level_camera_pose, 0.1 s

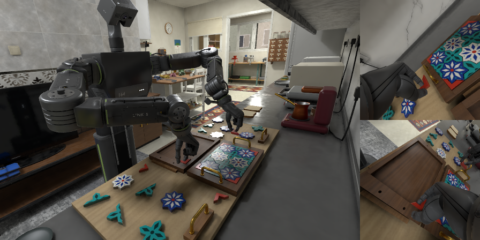R -10 348 550, -23 94 -25, 62 34 71, 11, tips 13 23 104, 12 56 106, 5 37 62, -8 34 55, -18 33 50. L 214 313 707, 1 100 0, -79 1 62, 0, tips 13 -29 104, 13 -48 105, 5 -37 58, -8 -35 52, -18 -34 46. Base. Camera 1294, -2 34 94, 100 5 0
R497587388477594475562534571011t500500500i500500500m500500500r500500500l500500500 L553578427501600500421501562000t500500500i500500500m500500500r500500500l500500500 B500500500

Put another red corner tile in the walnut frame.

R497583388476594475562534571010t500499501i500498499m500500499r500500499 L545576429501600500442500581000t501495498i501505498
